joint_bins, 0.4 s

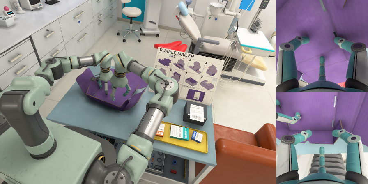R joints 104 10 -98 83 -104 98 -16, 518 24 112, 1 10 -100, -54 -84 -9, 63, tips 0 -40 146, 34 20 147, -35 20 147. L joints 89 21 -91 64 -124 106 98, 619 154 17, 0 -1 -100, 2 100 -1, 76, tips 0 46 146, 41 -23 146, -39 -22 146. Torso joints 326. Base. Camera -110 -294 809, 69 21 -69, 37 -92 9

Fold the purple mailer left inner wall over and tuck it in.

130 128 128 127 129 130 126 114 128 128 128 128 128 128 128 129 128 128 128 128 127 128 128 128 138 128 128 128 127 128 128 128 127 128 128 128 128 128
